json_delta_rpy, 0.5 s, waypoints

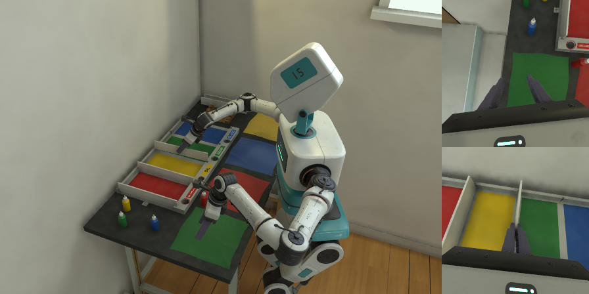R 578 -344 875, 50 -23 -83, -42 -91 0, 5. L 474 254 959, 34 -6 -94, -18 -98 0, 64. Base. Camera 454 1217 2058, -4 -80 -60, -100 5 1

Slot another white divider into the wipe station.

{"right": {"position": {"x": 0.0, "y": 0.1, "z": -5.3}, "rotation": {"roll": -0.9, "pitch": -1.3, "yaw": 0.0}, "grip": 0.00}, "left": {"position": {"x": -0.3, "y": -0.4, "z": 0.6}, "rotation": {"roll": -0.4, "pitch": 0.1, "yaw": 0.1}}, "base": {"forward": -0.6, "left": -0.2, "turn_left": -0.1}}
